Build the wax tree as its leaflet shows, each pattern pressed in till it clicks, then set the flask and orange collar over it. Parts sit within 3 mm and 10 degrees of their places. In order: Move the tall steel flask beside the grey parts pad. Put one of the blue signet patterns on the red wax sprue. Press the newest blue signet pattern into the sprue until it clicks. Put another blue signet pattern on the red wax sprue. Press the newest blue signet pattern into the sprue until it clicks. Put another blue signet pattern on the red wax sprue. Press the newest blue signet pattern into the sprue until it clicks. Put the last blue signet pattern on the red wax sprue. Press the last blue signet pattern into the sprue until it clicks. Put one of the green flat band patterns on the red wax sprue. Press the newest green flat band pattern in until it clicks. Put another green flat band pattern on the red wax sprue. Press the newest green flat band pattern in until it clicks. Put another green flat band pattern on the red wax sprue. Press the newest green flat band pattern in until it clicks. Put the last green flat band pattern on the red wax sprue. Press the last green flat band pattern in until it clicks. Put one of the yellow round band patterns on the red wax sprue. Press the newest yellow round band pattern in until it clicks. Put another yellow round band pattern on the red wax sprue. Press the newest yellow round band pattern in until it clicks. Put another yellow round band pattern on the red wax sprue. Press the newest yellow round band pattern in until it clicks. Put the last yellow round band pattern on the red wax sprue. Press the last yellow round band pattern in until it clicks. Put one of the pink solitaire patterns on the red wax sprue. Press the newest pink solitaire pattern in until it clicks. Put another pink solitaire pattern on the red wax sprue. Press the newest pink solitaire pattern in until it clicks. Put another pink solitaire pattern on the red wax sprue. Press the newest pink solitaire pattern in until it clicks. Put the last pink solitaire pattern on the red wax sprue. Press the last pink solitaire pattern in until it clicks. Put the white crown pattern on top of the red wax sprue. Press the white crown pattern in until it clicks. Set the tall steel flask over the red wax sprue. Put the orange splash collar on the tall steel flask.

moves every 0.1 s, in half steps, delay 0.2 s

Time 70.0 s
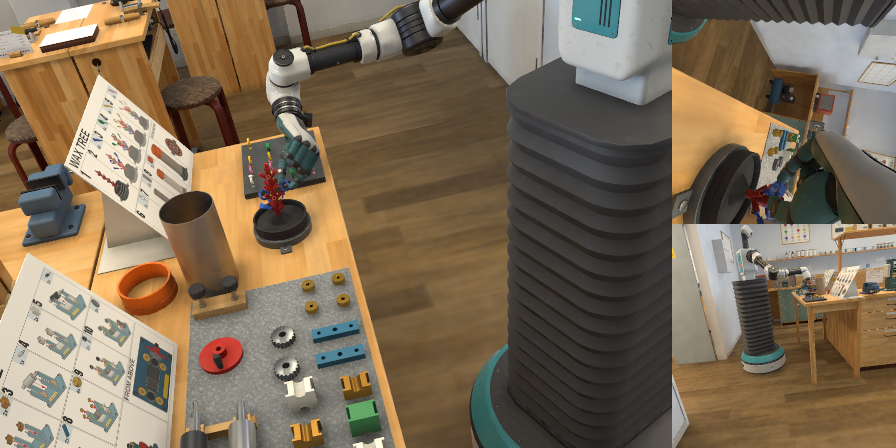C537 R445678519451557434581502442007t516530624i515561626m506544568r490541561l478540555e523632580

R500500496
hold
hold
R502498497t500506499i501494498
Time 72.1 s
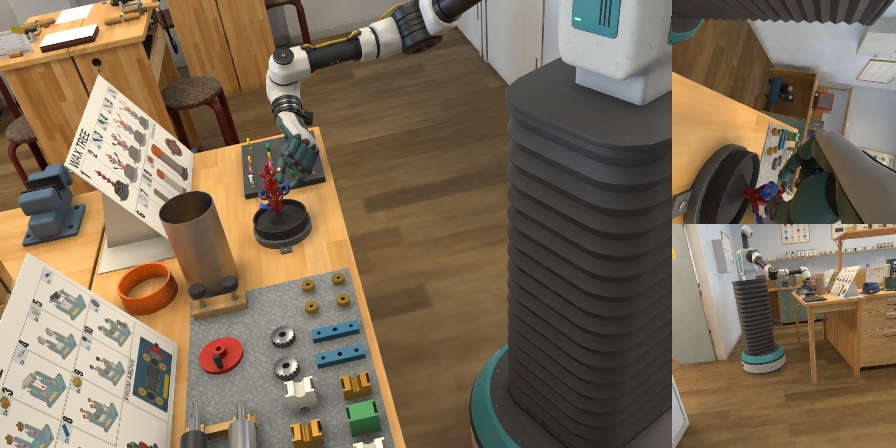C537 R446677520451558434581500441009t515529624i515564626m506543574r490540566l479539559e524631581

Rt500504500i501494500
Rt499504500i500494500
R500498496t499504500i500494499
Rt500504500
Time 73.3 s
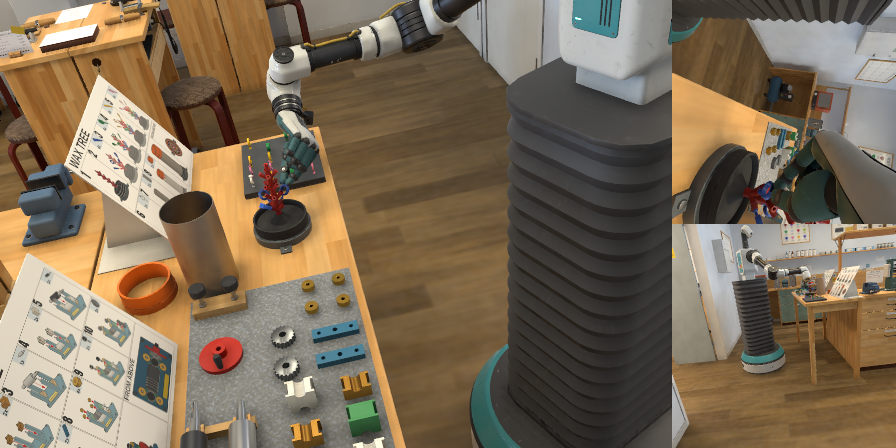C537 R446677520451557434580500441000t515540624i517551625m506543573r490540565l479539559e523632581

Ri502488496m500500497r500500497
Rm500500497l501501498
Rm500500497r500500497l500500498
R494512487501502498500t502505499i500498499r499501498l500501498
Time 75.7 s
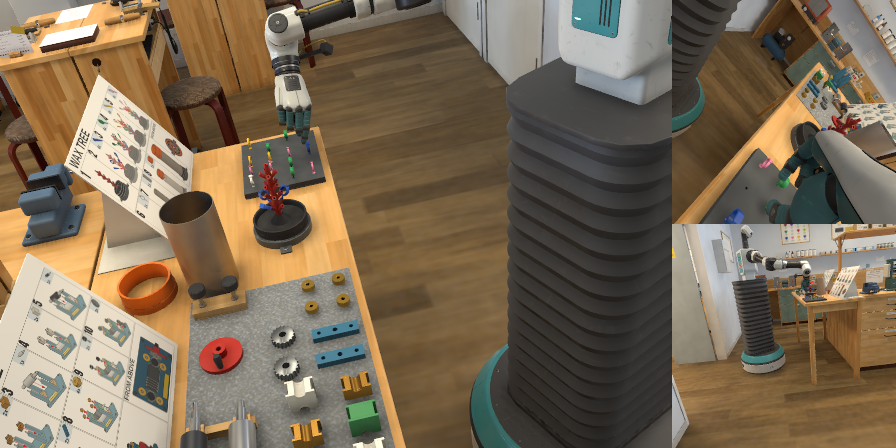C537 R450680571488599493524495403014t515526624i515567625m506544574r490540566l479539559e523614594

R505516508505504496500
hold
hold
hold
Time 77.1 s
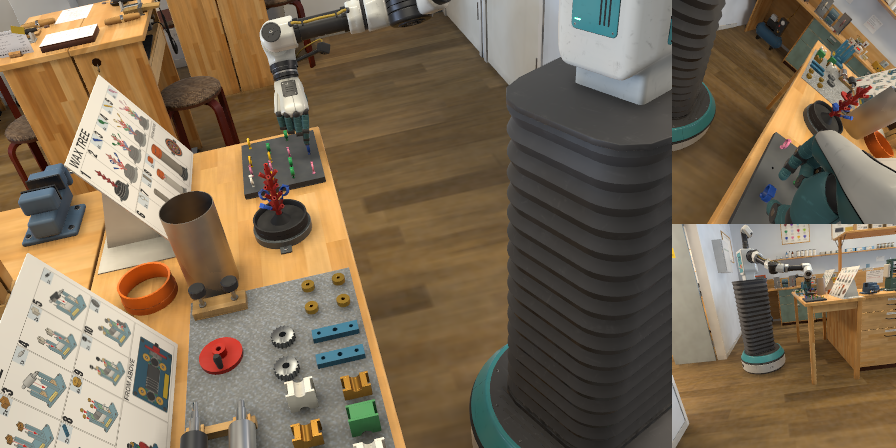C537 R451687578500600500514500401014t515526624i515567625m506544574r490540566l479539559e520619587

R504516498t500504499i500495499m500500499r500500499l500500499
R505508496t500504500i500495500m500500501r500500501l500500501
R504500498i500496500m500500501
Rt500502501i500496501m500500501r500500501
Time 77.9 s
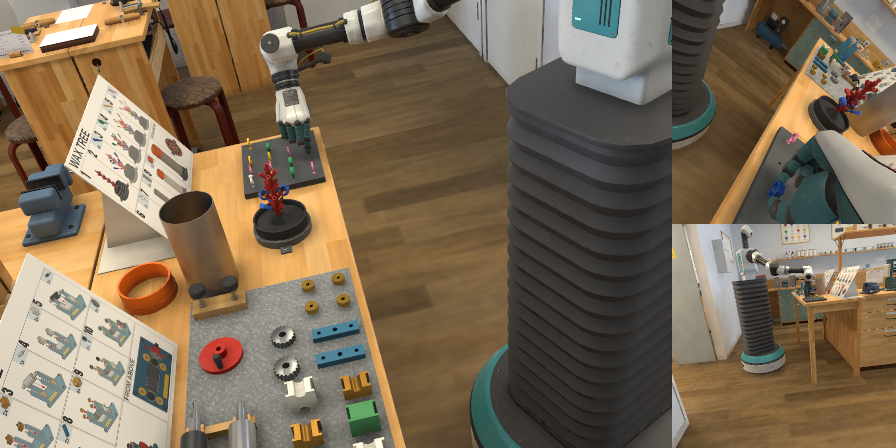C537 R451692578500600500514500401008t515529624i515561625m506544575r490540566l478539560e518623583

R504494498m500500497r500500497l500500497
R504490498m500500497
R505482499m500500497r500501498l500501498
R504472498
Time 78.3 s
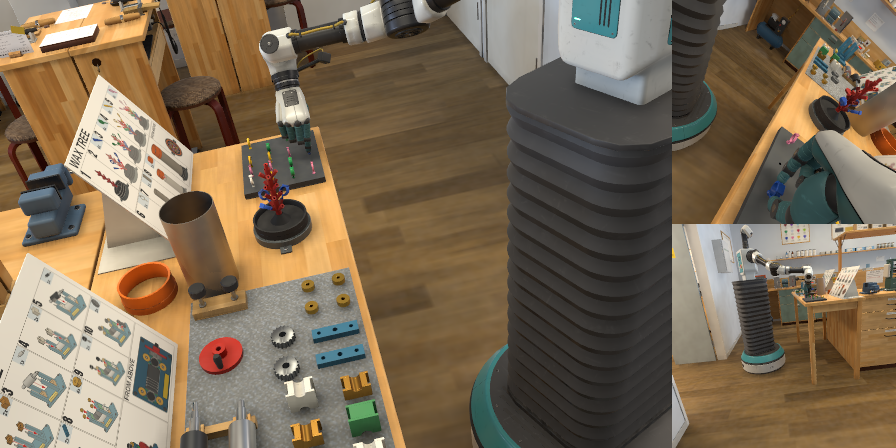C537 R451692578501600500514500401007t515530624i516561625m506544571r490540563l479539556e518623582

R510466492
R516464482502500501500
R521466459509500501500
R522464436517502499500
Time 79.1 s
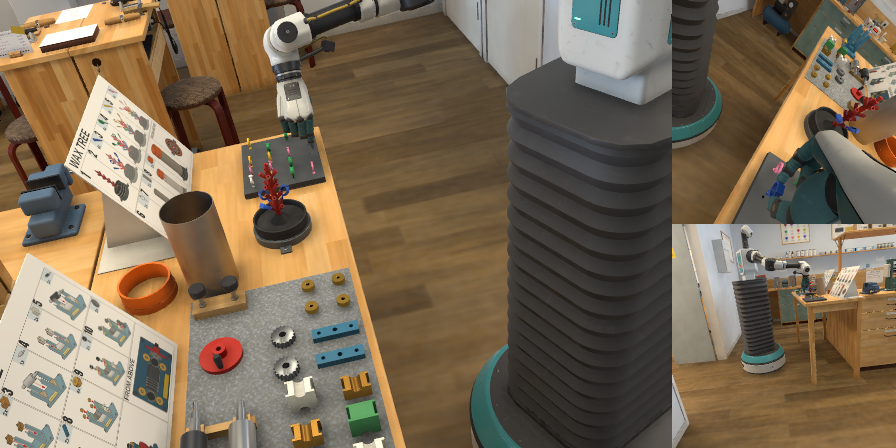C537 R456679562499598519511519402007t515530624i516561625m507544568r490541561l479540555e526612596

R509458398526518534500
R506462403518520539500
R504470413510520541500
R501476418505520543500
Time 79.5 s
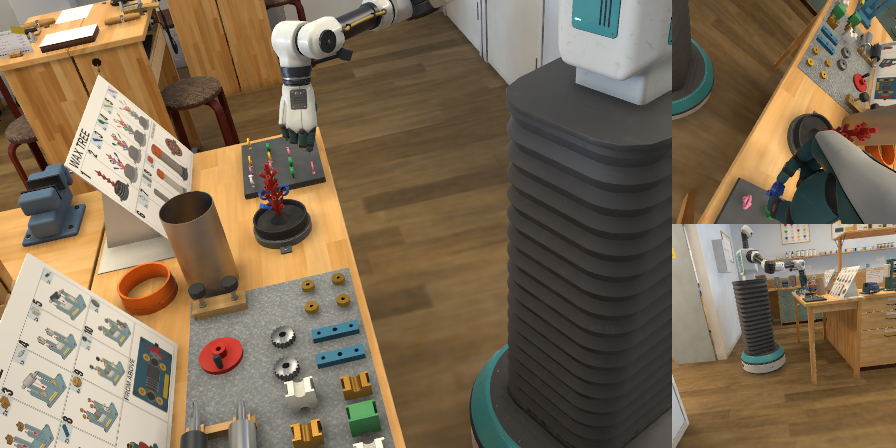C537 R457671544485592537496537407007t515530624i516561625m507544568r490541561l479540555e527618594

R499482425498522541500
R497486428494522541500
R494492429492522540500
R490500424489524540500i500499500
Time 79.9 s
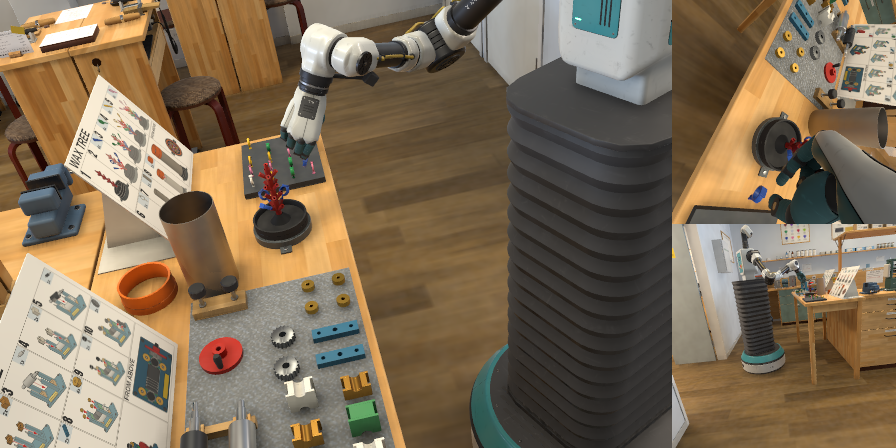C537 R456666526463583542468531410001t515534623i516557624m507544568r490541561l479540555e536648573

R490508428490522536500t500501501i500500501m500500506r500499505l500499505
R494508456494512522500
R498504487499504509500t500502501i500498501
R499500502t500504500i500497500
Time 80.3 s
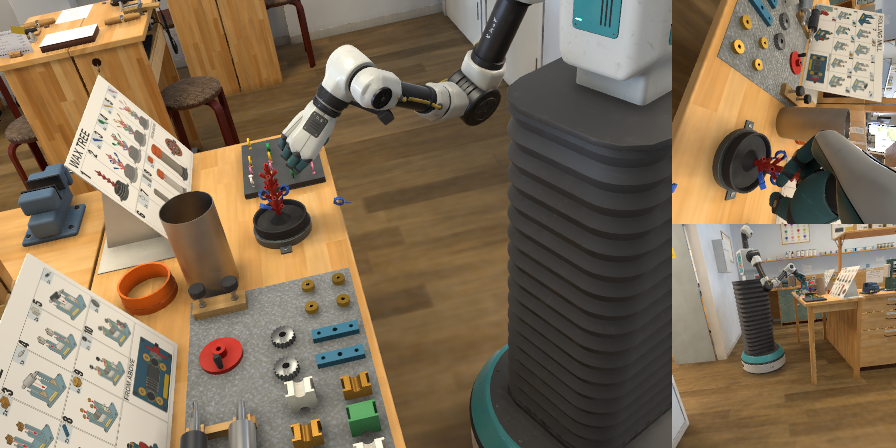C537 R453667513451576542450515415000t515535624i516557625m507543573r490540565l479539559e547662547

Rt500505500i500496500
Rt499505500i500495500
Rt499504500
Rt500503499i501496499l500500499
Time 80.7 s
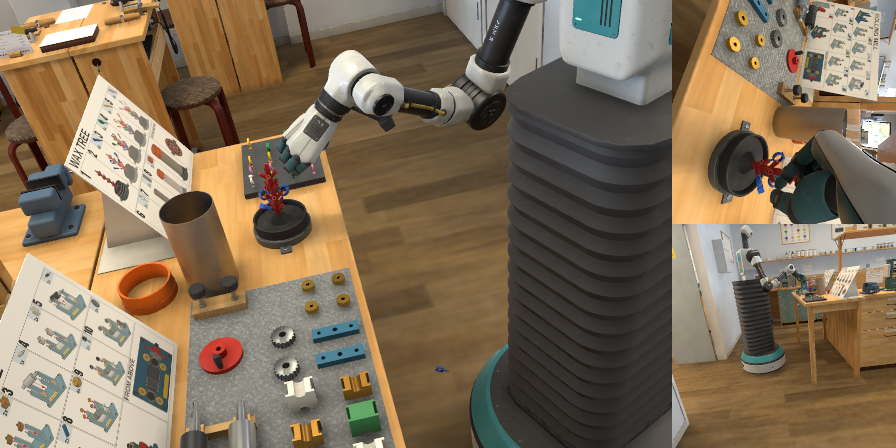C537 R453667513450576543450515415000t515540625i516553626m507544574r490540566l479539560e548663546

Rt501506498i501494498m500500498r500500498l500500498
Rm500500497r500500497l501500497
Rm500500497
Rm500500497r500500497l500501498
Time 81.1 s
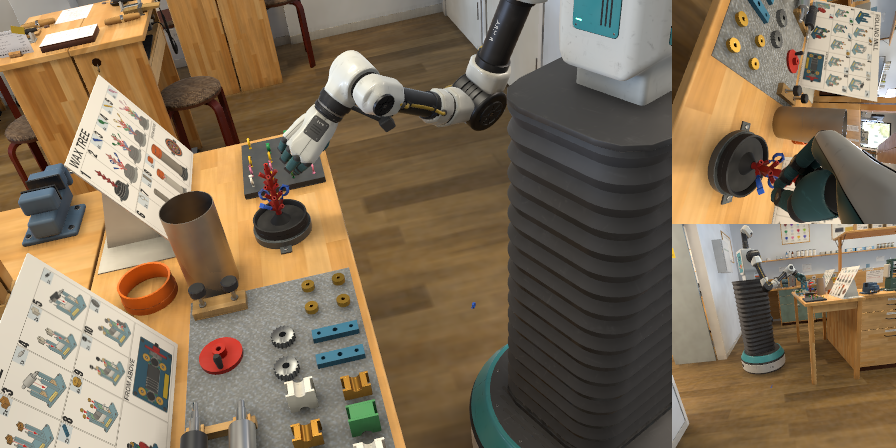C537 R453667513450576543450515415000t515541624i517552626m507544573r490540565l478539558e548663546

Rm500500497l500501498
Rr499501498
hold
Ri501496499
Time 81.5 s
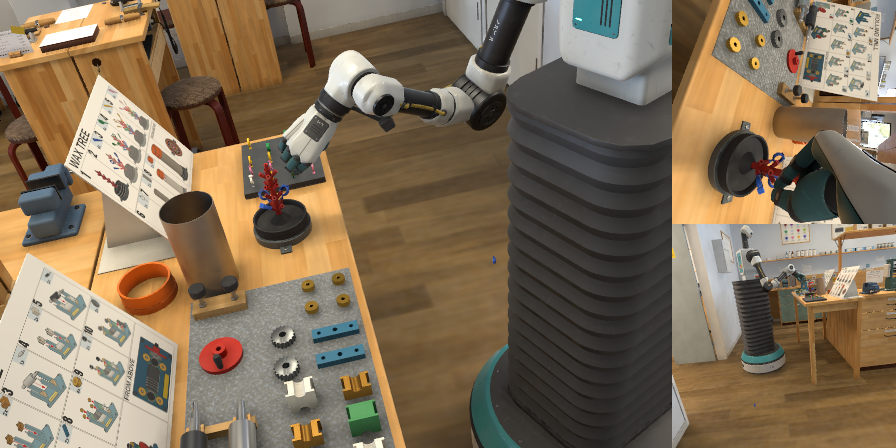C537 R453667513450576543450515415000t515541624i517552626m507544569r490540561l479540555e548663546

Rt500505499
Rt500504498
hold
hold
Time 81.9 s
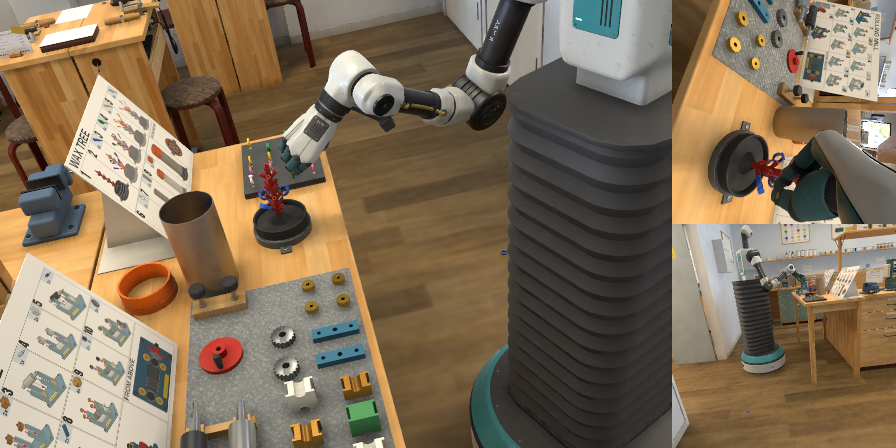C537 R453667513450576543450515415000t515541625i517552626m507544568r490541561l479540555e548663546

R503486499501498498500
R508476502502494497500t500501500i500501500m500500501r500500501l500500501
R517482510508484491500t500492500i499510500m500500503r500500502l500500502
R528498519512474484500t500486500i498519501m500500505l500500503
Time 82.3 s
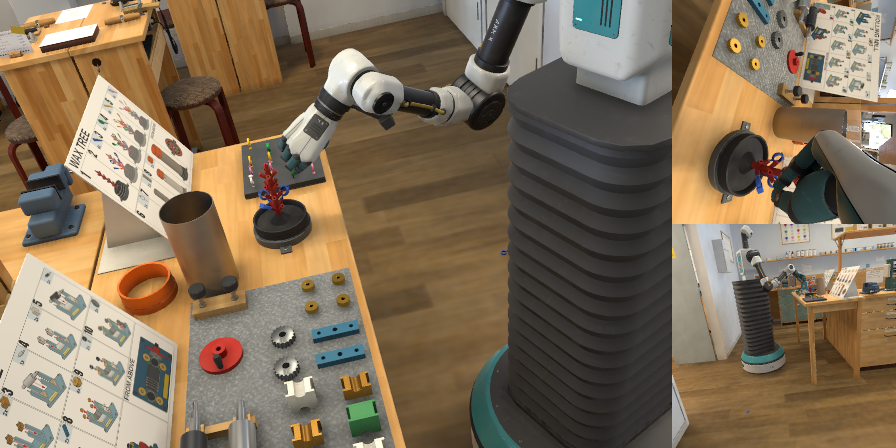C537 R453665514450576542452516414000t515540624i517551626m507544569r490541561l479540555e546662547

R538512530517462475500t500487500i498516500m500500505r500500502l500500502
R545522534520452470500i499509499m500500502r500500502
R548526536523448467500m500500501r500500502l500500501
R551528536523448467500r500500502
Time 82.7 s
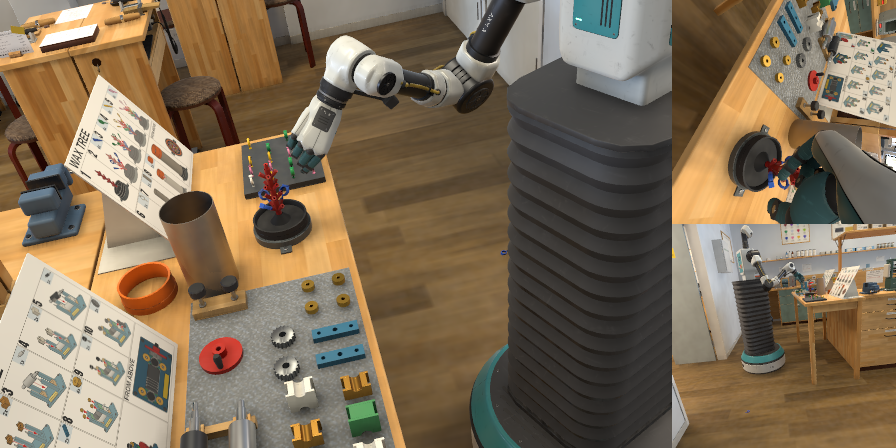C537 R459667518452578540473530408013t515527624i515568626m507544574r490541564l478540558e544658558

R551528536523448467500l501499501
R549528535523448467500
R547526534523448467500t500501500
R546524533524450468500
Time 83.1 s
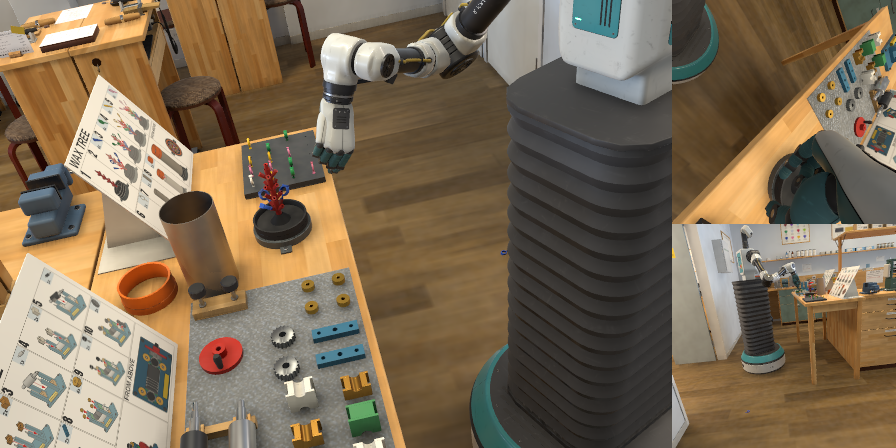C537 R470673526456582536516546413016t515525624i515568625m507544574r490541566l478540559e540646578

R539520528519458472500
R531514521516466477500
R523508516512476484500
R515504509507484488500
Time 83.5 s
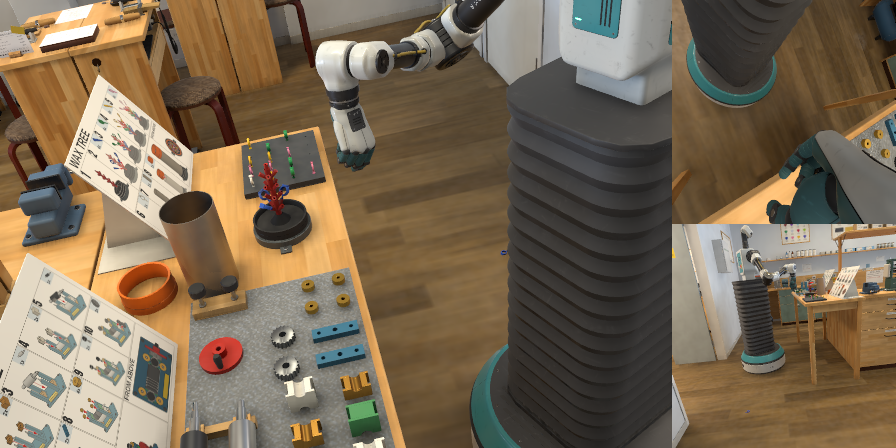C537 R478678533462586535552551432015t515526624i515568625m507544574r490541566l479539559e538643581

R508502502
R503500499501498498500
hold
hold
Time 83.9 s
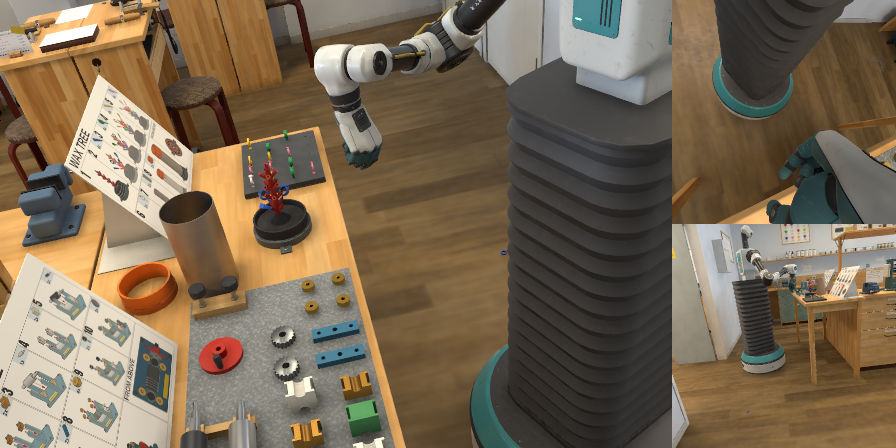C537 R481680535464587535562550440015t515526624i515568625m507544574r490541566l479539559e538644580

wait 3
R499498497
hold
R499498497
hold
hold
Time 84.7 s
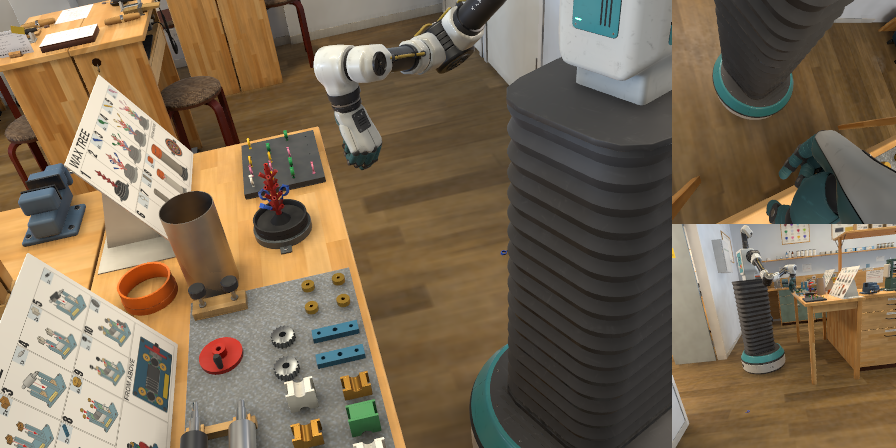C537 R481680535464587535562550440015t515526624i515568625m507544574r490541566l479539559e538644580

R501484498
R497468498500502500500
R479450496493512500500
R455440494487524499500
R430432492478538498500
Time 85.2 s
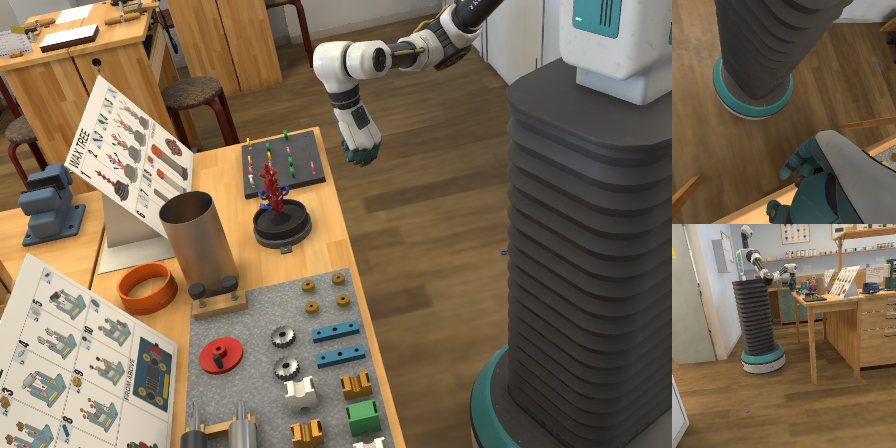C537 R480676535464587535561550439015t515526624i515568625m507544574r490541566l479539559e534638583

R408424489471550498500
R400420488467556501500
R397420489467558501500
R399422490467556501500
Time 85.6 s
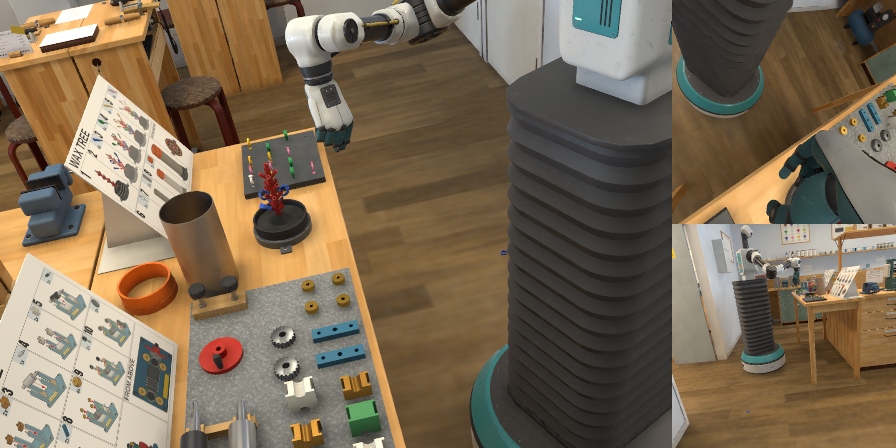C537 R468664534473591530545540420015t515526624i515568625m507544574r490541566l479539559e526627587

R399422490467556501500
R399424490467558501500
R400424491467558501500
R401424489467556501500
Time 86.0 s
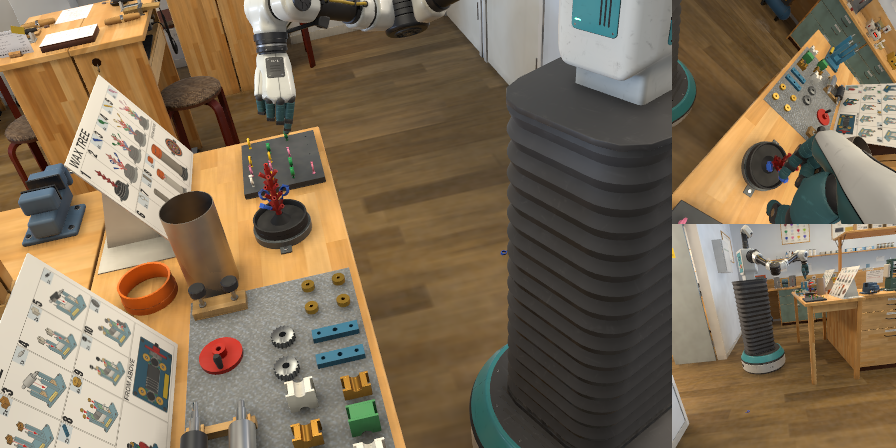C537 R444646531484598514502515401015t515526624i515568625m507544574r490541566l479539559e514622579

R403424490468556502500
R405424491468556502500
R411426493470552503500
R423434493475546503500
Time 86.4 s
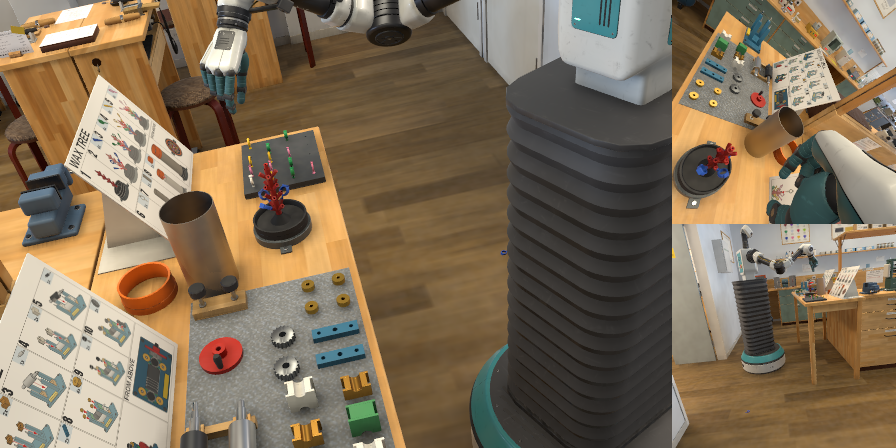C537 R426633529487599498467494406015t515526624i515568625m507544574r490541566l479539559e507620570

R439444493480538502500
R459460494487528502500
R474472496492518502500
R489486498
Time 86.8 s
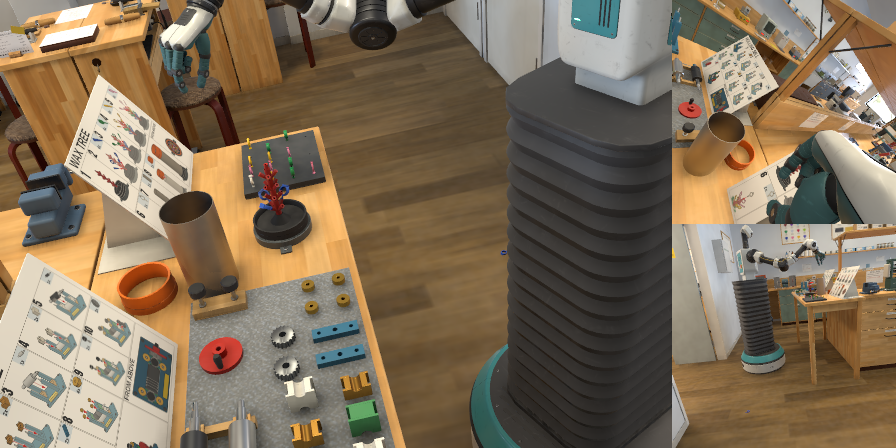C537 R409620527484597484439478424015t515526624i515568625m507544574r490541566l479539559e500615559

R498494499499504502500
hold
hold
hold
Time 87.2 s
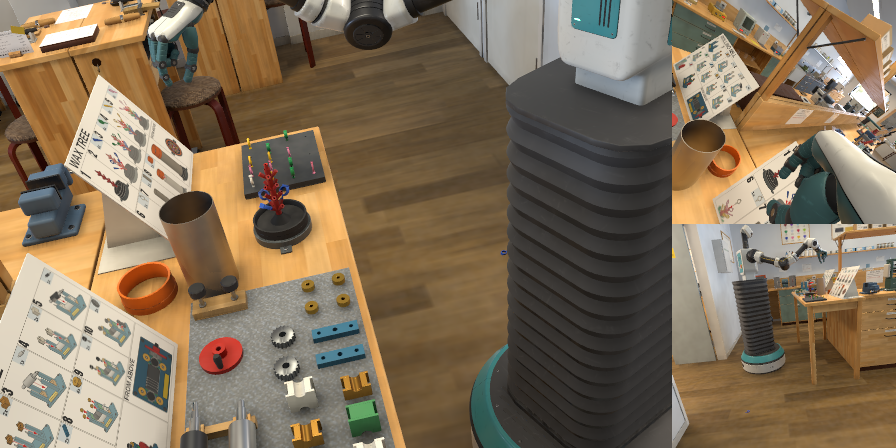C537 R405616527482597482433474431015t515526624i515568625m507544574r490541566l479539559e499613556

hold
hold
R507494500
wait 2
R504496500
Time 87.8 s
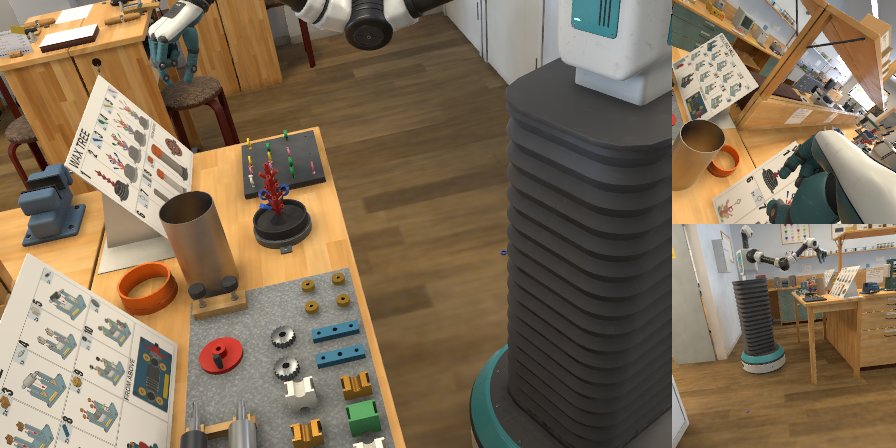C537 R405617527482597482433474431015t515526624i515568625m507544574r490541566l479539559e499613556

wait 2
R510500511501502494500
R516506524505506489500
R524514541507512481500
R534522556509516473500
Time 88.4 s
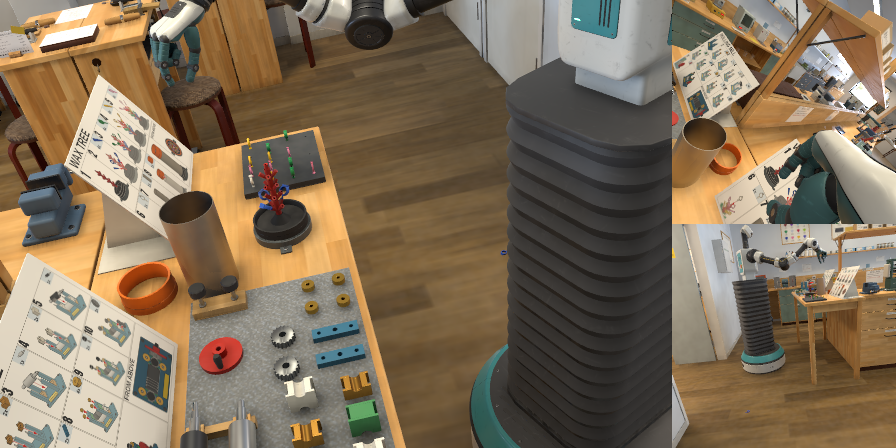C537 R406617528484597483431477431015t515526624i515568625m507544574r490541566l479539559e499613557

R544530574512520465500
R553536586514524462500
R559542592515528460500
R560544590515528460500
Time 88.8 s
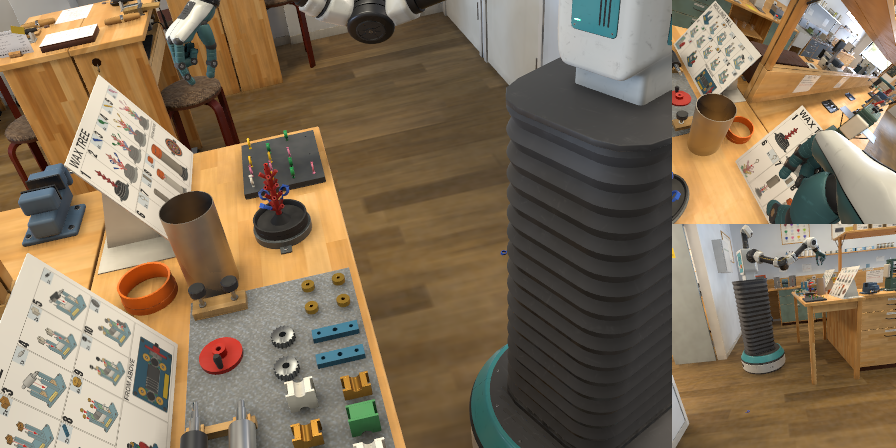C537 R415624544506599492419500442015t515526624i515568625m507544574r490541566l479539559e502613565

R562546590517528461500
R564546588517528464500
R565548589518528467500
R565548589518528467500
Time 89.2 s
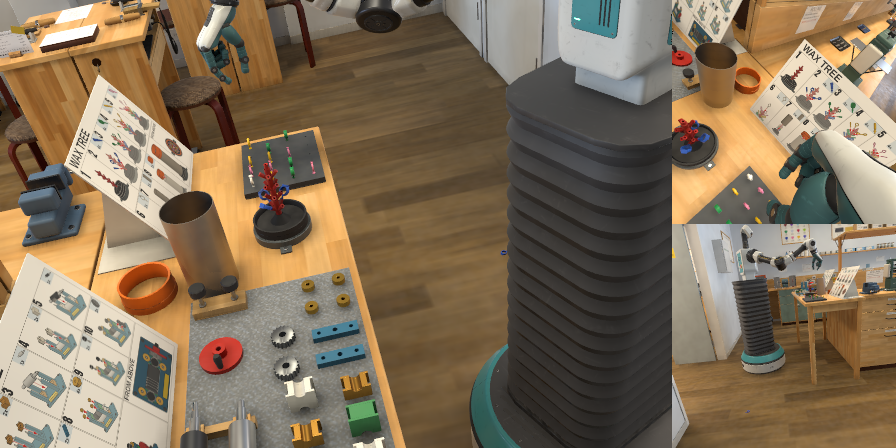C537 R426633561529596498413526458015t515526624i515568625m507544574r490541566l479539559e505612572

R566548587518528467500
R567550586519528469500
R568552584519528472500
R568552584519528472500
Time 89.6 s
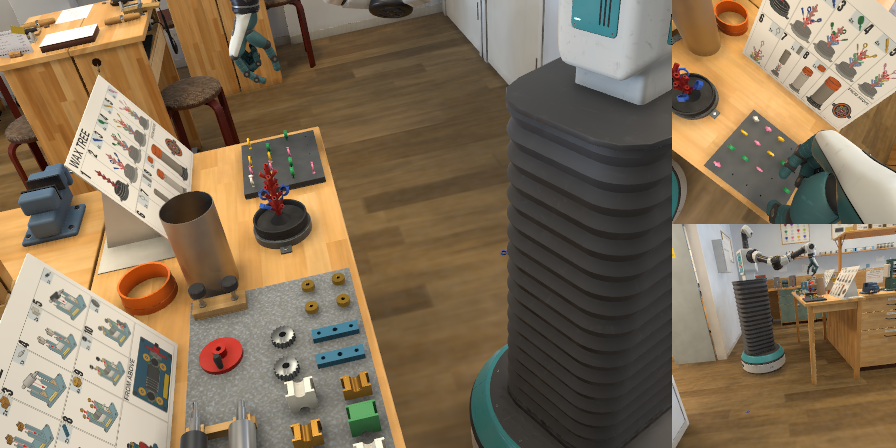C537 R440644580551586501416551481015t515526624i515568625m507544574r490541566l479539559e512611584

R569552582519528472500
R569554582521528473500
R570556580523528474500
R570556580525528475500
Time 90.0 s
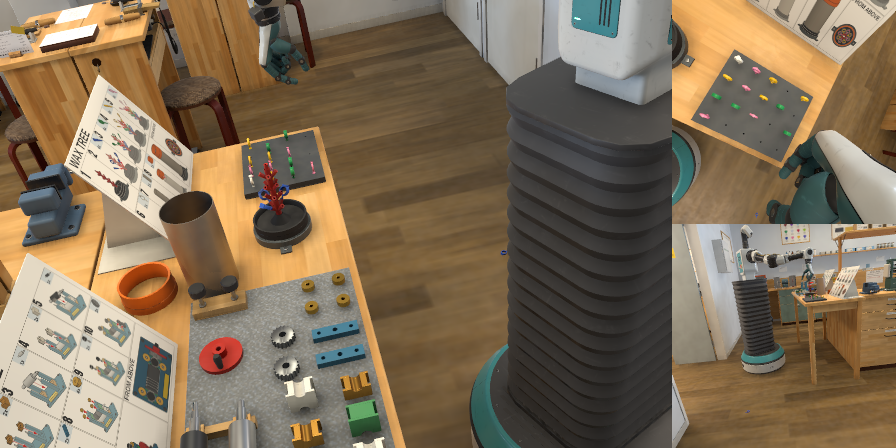C537 R454655597568574500427568505015t515526624i515568625m507544574r490541566l479539559e519607593

R571558579525526475500
R571558576523526477500
R561550561521522480500
R550540549519518484500
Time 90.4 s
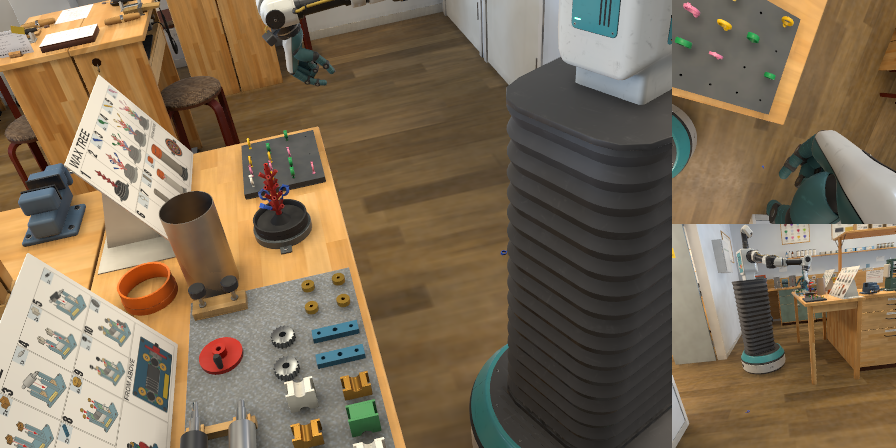C537 R468667614580560496444577530015t515526624i515568625m507544574r490541566l479539559e523608595

R537528532513512489500
R526518516509506494500
R515506507505502496500
hold
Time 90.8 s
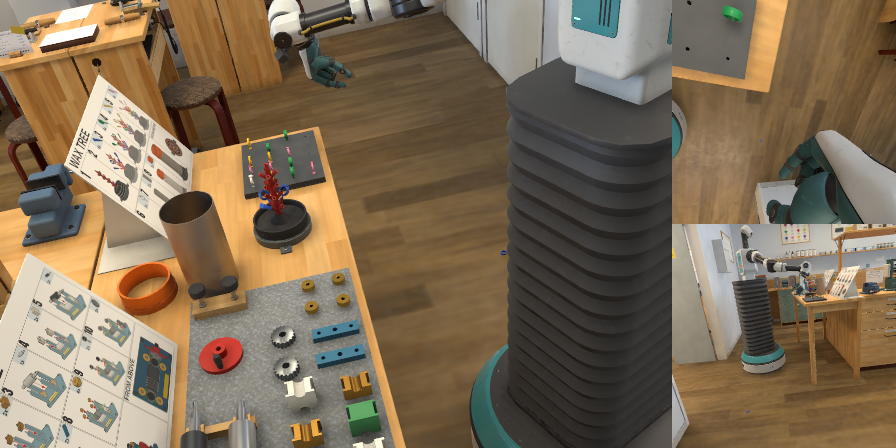C537 R477675625585553492456577546015t515526624i515568625m507544574r490541566l479539559e522616591

hold
hold
hold
hold
hold
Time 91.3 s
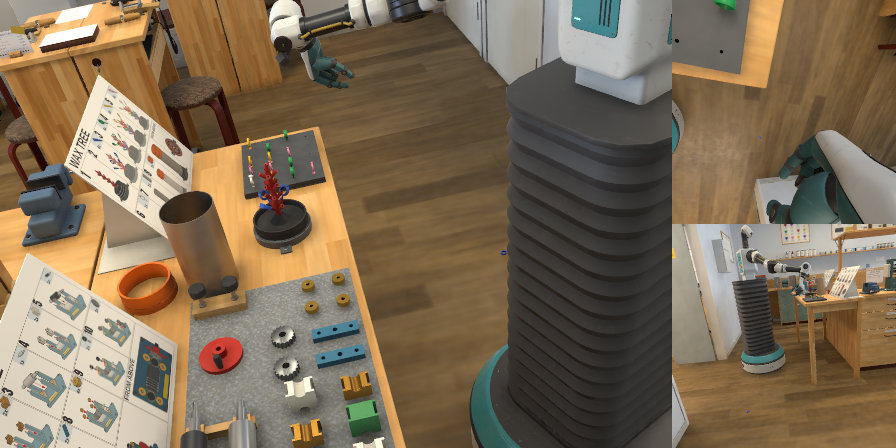C537 R478676625585551492458578547015t515526624i515568625m507544574r490541566l479539559e521618589

R507494493
hold
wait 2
R529506506506498494500
R552520515510496487500
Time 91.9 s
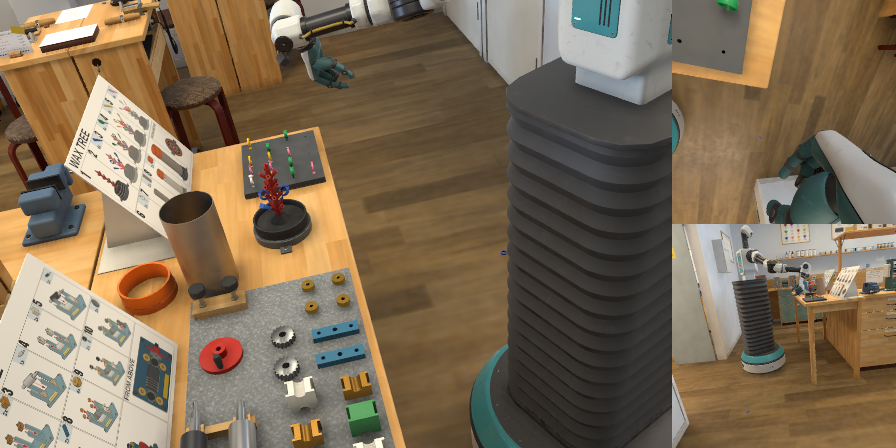C537 R478676625585551492458578547015t515526624i515568625m507544574r490541566l479539559e522617590

R568540523512494484500
R571558522512490484500
R576572518512486484500
R575580511510484487500
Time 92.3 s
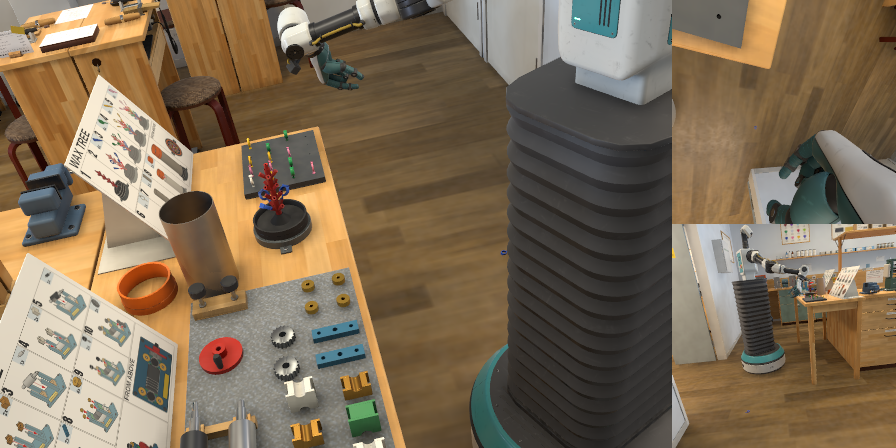C537 R486681628589546497462578550015t515526624i515568625m507544574r490541566l479539559e527618594

R577586505508482491500
R576592495504480493500
R571596483499478497500
R564600471495476501500
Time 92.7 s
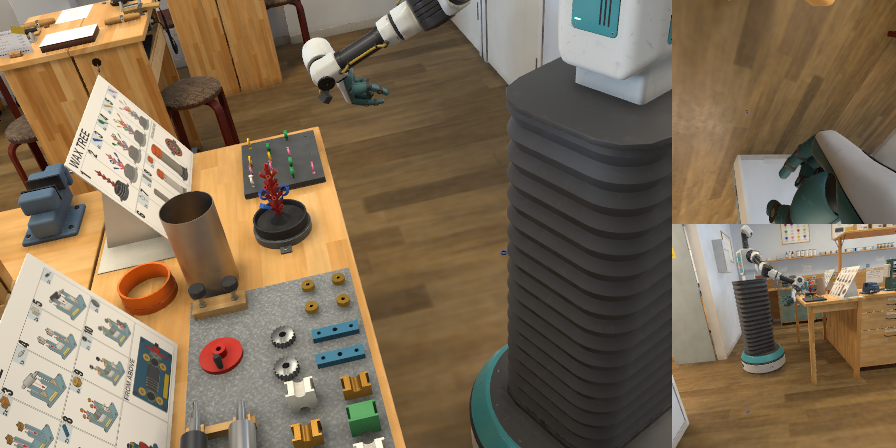C537 R501698632593536510464578552015t515526624i515568625m507544574r490541566l479539559e536626595

R555600456490476505500
R548602440488478509500
R538598422483478513500
R529592410481478516500
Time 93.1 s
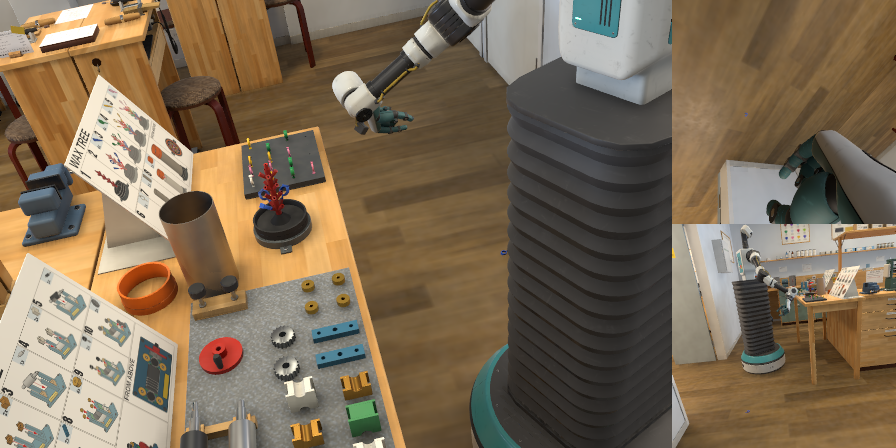C537 R514719628590537524456579542015t515526624i515568625m507544574r490541566l479539559e547636593

R519586397478480521500
R510580387477482523500
R501568376474484524500
R494560368473484526500
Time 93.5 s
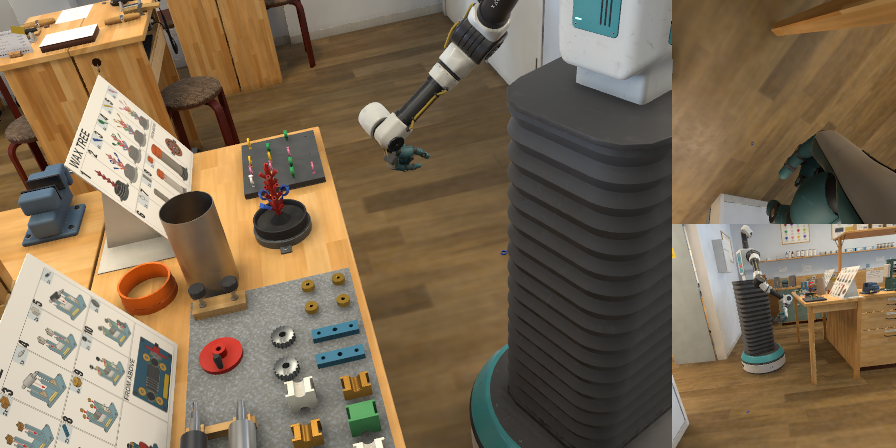C537 R520742607579553531440577521015t515526624i515568625m507544574r490541566l479539559e561648585

R488548366472486527500
R486536370472488527500
R483524375474490527500
R483516382475492525500
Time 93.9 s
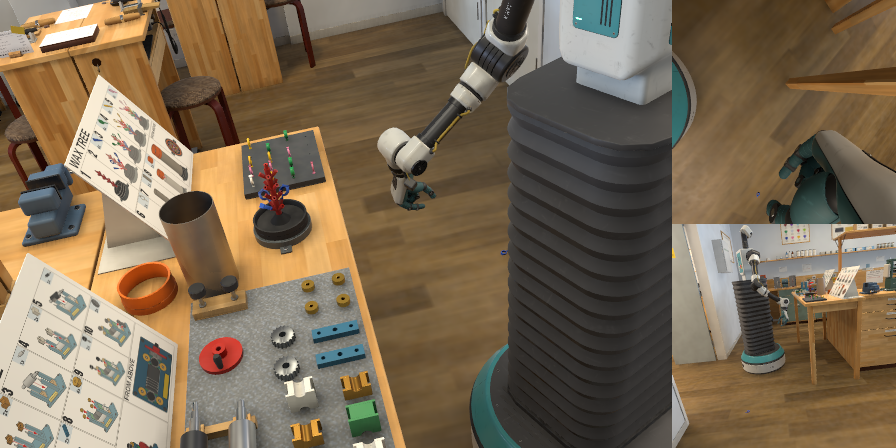C537 R518755581565571527426567500015t515526624i515568625m507544574r490541566l479539559e569656576

R483508389477494523500
R485500402480496521500
R484496418485498517500
R487494433487498513500
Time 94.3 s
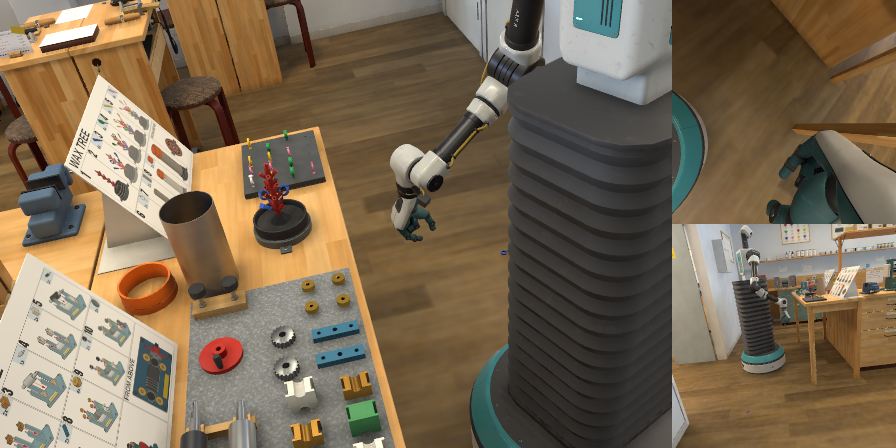C537 R514758557550585517416552485015t515526624i515568625m507544574r490541566l479539559e575660568

R492496455489498510500
R496496472
R499496486498500503500
R500496493499500502500
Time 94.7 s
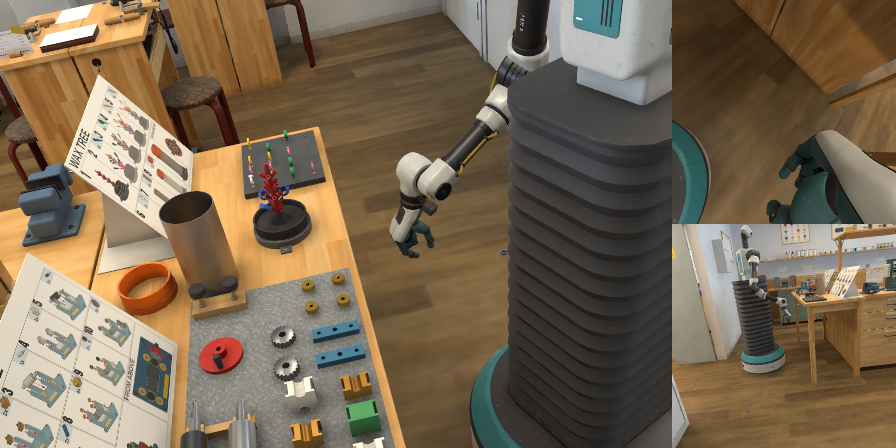C537 R511758545542590511412543480015t515526624i515568625m507544574r490541566l479539559e577662564

hold
hold
hold
hold
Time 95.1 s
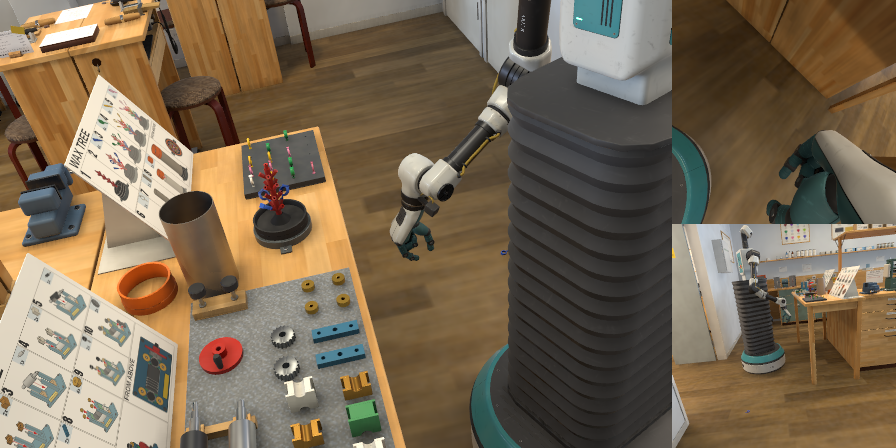C537 R511758543541591510412542479015t515526624i515568625m507544574r490541566l479539559e578662564

hold
R497500501
R495500501
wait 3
B500499499
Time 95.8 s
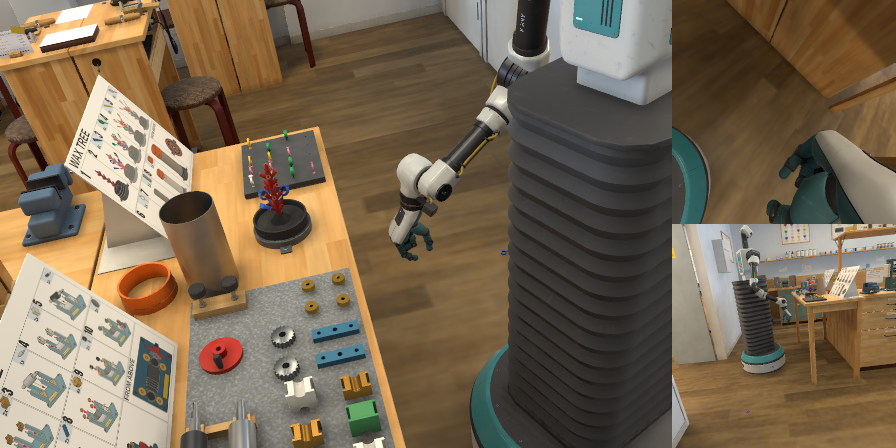C537 R510758544541591510412542479015t515526624i515568625m507544574r490541566l479539559e577662564

B501496493
B502491485
B503486477
R497500501 B504481469
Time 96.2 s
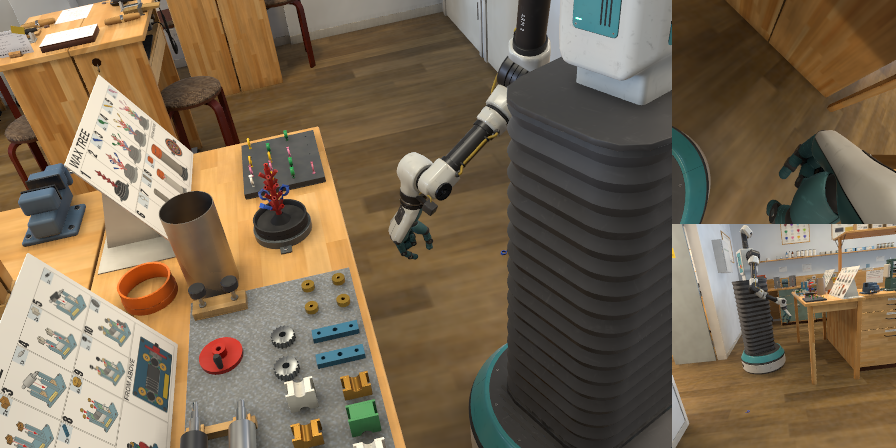C537 R511758547541591509411542481015t515526624i515568625m507544574r490541566l479539559e577662566

B505477460
B505473453
B506468446
B506464440
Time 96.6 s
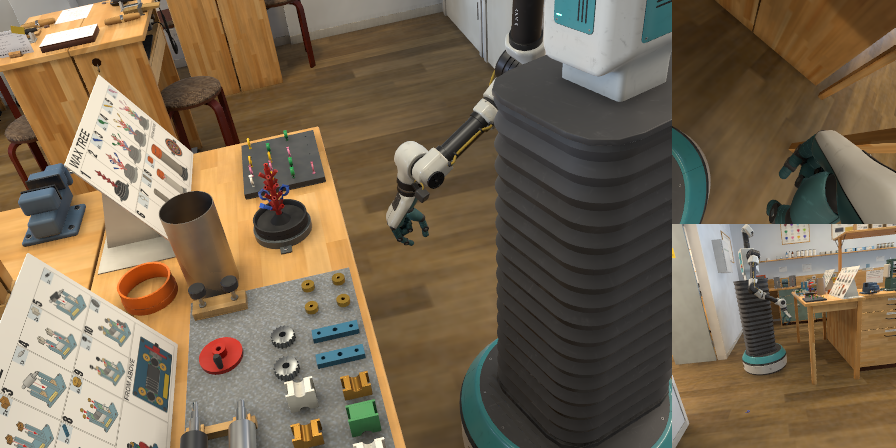C537 R510758564542591504410542491015t515526624i515568625m507544574r490541566l479539559e578662575

B507460434
B507458429
B507455424
B507453421
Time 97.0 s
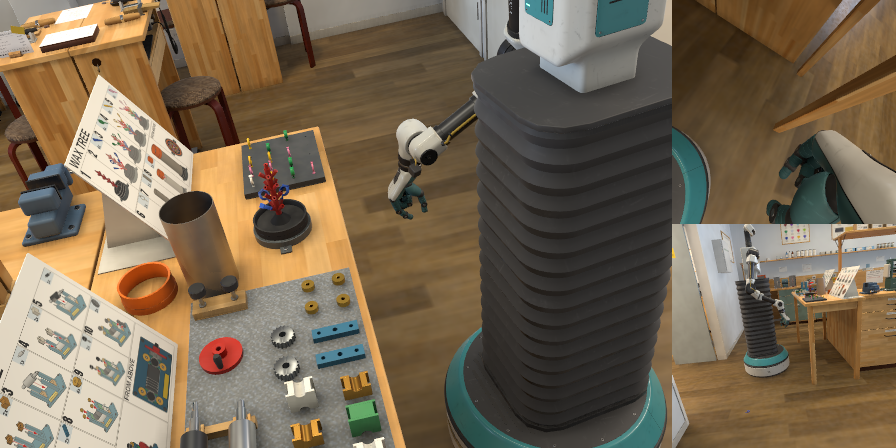C537 R512758588542591497409542506015t515526624i515568625m507544574r490541566l479539559e581662586

B508452420
B508451418
B508450416
B507450416
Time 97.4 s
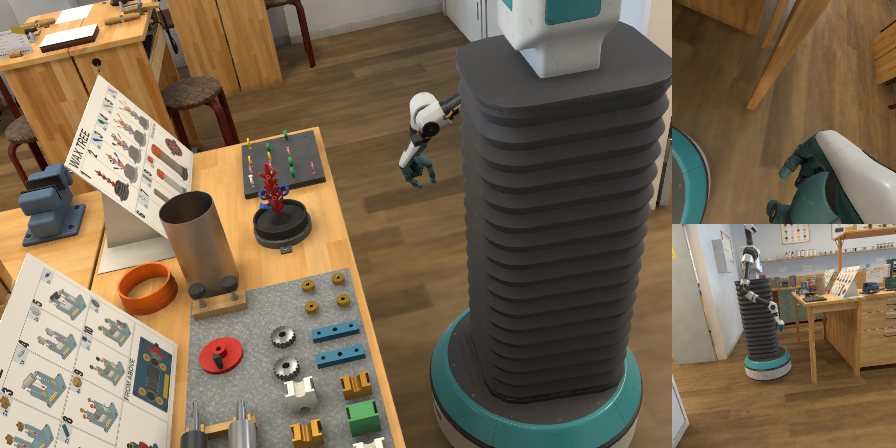C537 R523758623540591487414542527015t515526624i515568625m507544574r490541566l479539559e590662604

B507450416
B508451419
B508453421
B507455425
